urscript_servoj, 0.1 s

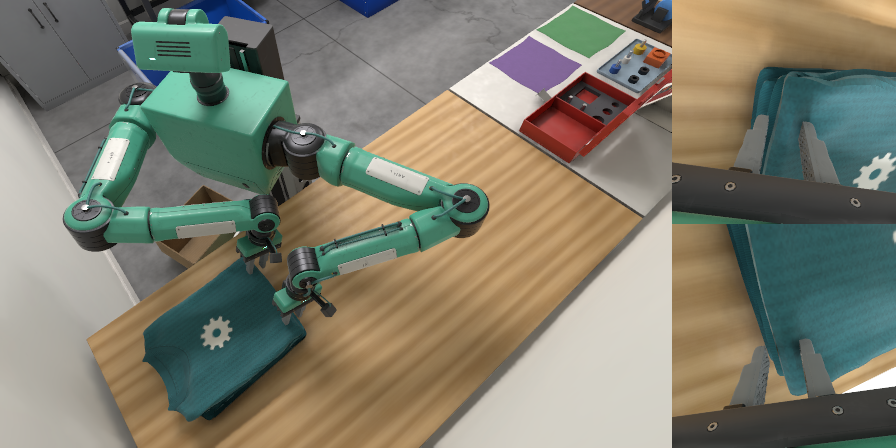R joints 96 -19 -99 106 -97 98 64, 322 175 909, 33 -19 -93, 81 -45 38, 30. L joints 90 87 -96 140 76 -67 -65, 414 330 911, 30 -18 -94, 81 -48 34, 30. Torso joints 581. Base. Camera 647 615 1900, -45 -24 -86, -37 93 -7
servoj([1.6800, -0.3377, -1.7193, 1.8453, -1.6894, 1.7156, 1.1174]) # right
rq_move(185) # right
servoj([1.5659, 1.5101, -1.6822, 2.4401, 1.3321, -1.1744, -1.1341]) # left
rq_move(185) # left
set_torso([0.581])
set_base([0.000, 0.000, 0.0000])

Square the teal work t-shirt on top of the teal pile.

servoj([1.6840, -0.3408, -1.7124, 1.8445, -1.6837, 1.7201, 1.1188]) # right
servoj([1.5706, 1.5162, -1.6763, 2.4409, 1.3427, -1.1799, -1.1414]) # left
set_base([0.000, 0.000, -0.0003])
